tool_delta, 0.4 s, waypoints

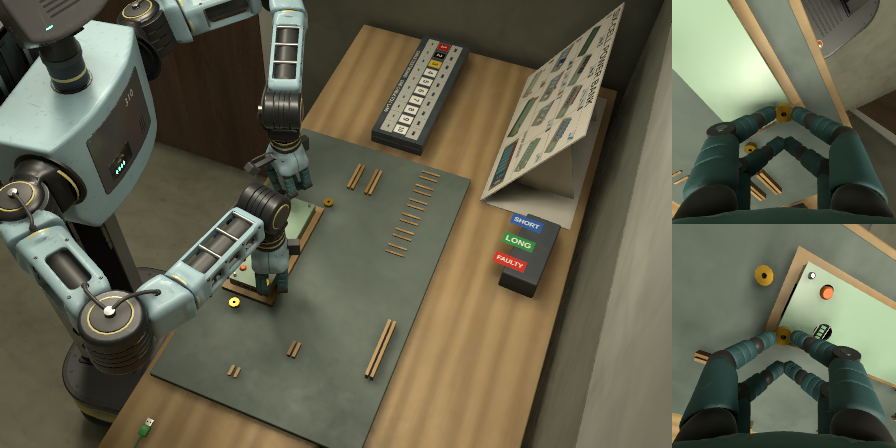R -117 1135 720, 0 100 0, -4 0 100, 13, tips 18 -15 130, 19 14 131, -19 6 128, -19 -6 128. L -97 1136 946, 0 100 1, -58 -1 81, 13, tips 19 14 131, 19 -15 131, -19 -5 128, -19 6 128. Base. Camera 1199, 0 80 60, 100 0 0

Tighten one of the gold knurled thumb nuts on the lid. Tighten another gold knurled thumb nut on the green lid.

R501493500500500545487t500510496i500483492m500492496r500507497 L500493499500500545487t499489496i501518492m500509496r500492496 B500500500
